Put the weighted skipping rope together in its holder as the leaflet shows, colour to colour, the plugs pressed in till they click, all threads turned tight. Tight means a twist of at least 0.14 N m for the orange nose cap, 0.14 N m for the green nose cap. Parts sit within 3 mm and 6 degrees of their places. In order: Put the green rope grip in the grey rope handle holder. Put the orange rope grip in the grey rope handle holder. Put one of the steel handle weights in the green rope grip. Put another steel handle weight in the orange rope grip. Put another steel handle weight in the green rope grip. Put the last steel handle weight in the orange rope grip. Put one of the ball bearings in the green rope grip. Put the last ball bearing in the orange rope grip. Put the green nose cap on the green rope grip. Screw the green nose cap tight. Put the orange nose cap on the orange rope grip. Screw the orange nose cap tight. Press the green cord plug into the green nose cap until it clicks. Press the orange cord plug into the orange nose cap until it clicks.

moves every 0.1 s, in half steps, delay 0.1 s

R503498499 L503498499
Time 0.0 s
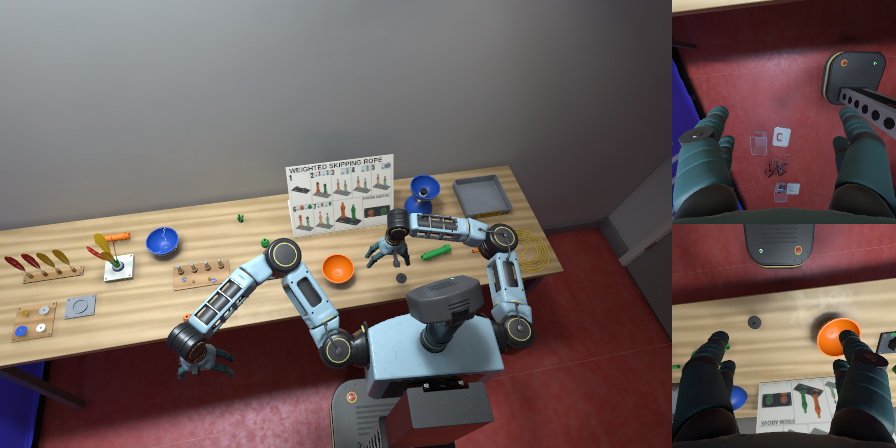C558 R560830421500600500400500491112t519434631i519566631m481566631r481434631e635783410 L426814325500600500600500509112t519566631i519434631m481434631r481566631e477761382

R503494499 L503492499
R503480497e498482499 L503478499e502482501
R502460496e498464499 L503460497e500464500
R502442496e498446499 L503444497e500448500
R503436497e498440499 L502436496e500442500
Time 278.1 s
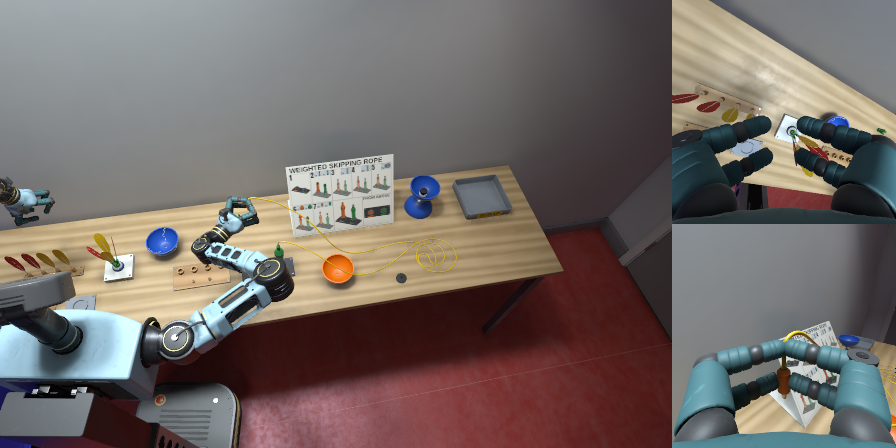C558 R445802457555494583583500445000t519495609i519507610m481511608r481488608e473774372 L273814449510596525579477557021t519518609i519481609m481481609r481518609e242771364

hold
hold
hold
hold
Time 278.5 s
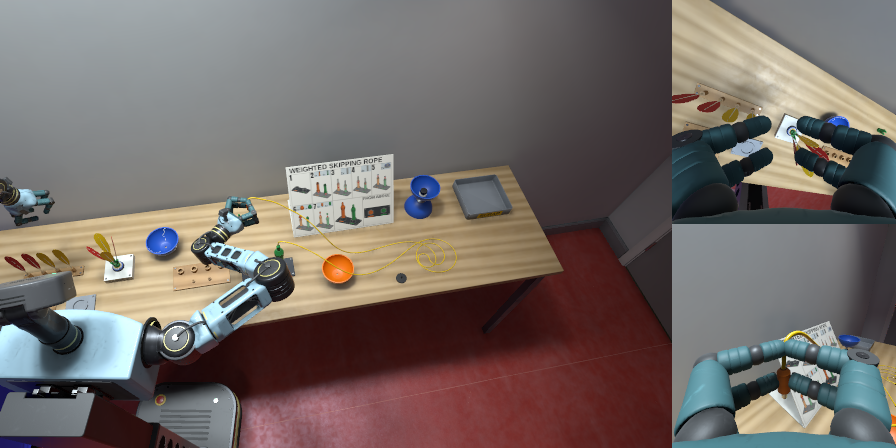C558 R444801457555493583584500445000t519495609i519507610m481511608r481488608e472774372 L272815449511596525579477557021t519518609i519481609m481481609r481518609e242771363

hold
hold
hold
hold
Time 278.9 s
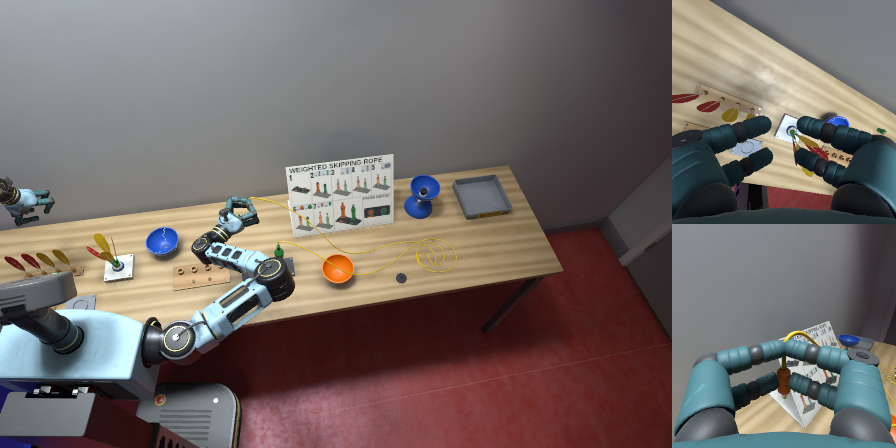C558 R445801457555494583584500445000t519495609i519507610m481511608r481488608e472774372 L273814449510596525579477557021t519518609i519481609m481481609r481518609e242771364

R498520484500492500500
R499542469502484501500
R500576447502474501500
R500598432502466501500
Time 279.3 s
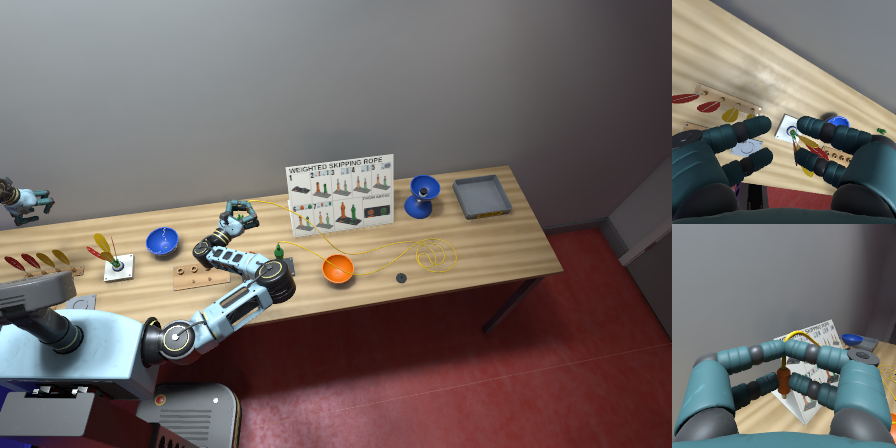C558 R444805455551493586586500449000t519495609i519507610m481511608r481488608e473775371 L272815449511596525579477557021t519518609i519481609m481481609r481518609e242771364

R498616422502462501500e539548439
R497622420502460501500e534558434
R496618430502464501500e523562445
R498610446500472500500e514554460
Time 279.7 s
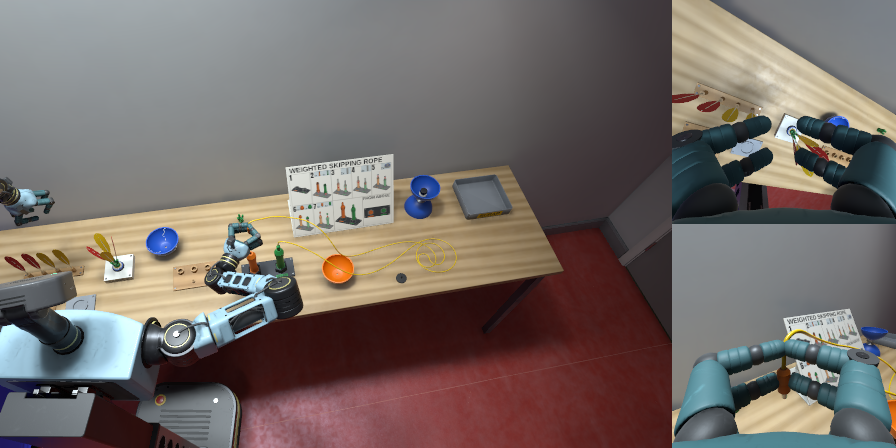C558 R443824443532492594595501468000t519495609i519507610m481511608r481488608e480784360 L273814449511596525579477557021t519518609i519481609m481481609r481518609e242771364

R499592464500482500500e500544485
R498572479e494534499
R499546488
hold
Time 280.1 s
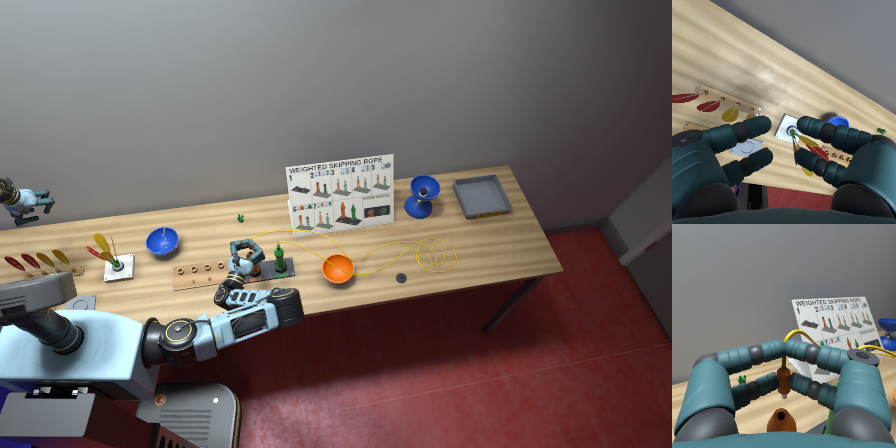C558 R443836439525492597597501475000t519495609i519507610m481511608r481488608e480789358 L273814449510596525579477557021t519518609i519481609m481481609r481518609e242771364

R500508496500498500500
hold
hold
hold
